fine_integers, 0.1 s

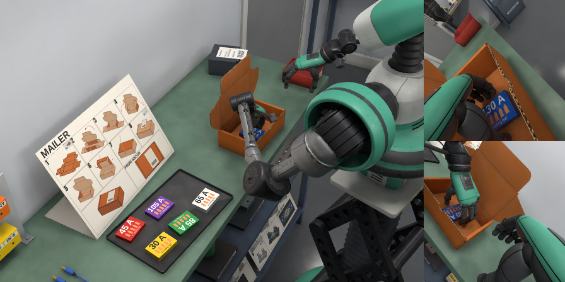R 422 -213 1023, 12 10 -99, 81 57 15, 71, tips 15 4 125, 21 90 126, 4 90 125, -13 90 122, -28 91 108. L 470 -38 900, 11 3 -99, -21 98 1, 72, tips 15 -4 125, 21 -92 126, 4 -89 125, -12 -90 122, -27 -88 110. Base. Camera -399 1046 2043, 53 -54 -65, -72 -70 -1
42216,-21281,102312,14152,27316,2196,7092,1506,378,12462,2112,8976,12557,418,8964,12513,-1282,8997,12158,-2785,9143,10848,46984,-3844,90025,-3267,30138,310,7171,1519,-375,12453,2081,-9152,12557,402,-8940,12549,-1229,-9019,12192,-2669,-8755,10961,0,0,0

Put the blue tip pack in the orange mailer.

42210,-21293,102312,14153,27316,2195,7084,1513,387,12464,2108,9015,12555,424,9010,12561,-1280,9016,12158,-2784,9143,10858,46997,-3849,94407,-3267,30130,316,7076,1531,-332,12452,2084,-8935,12557,455,-8934,12547,-1226,-9014,12196,-2733,-9047,10839,3,4,-1
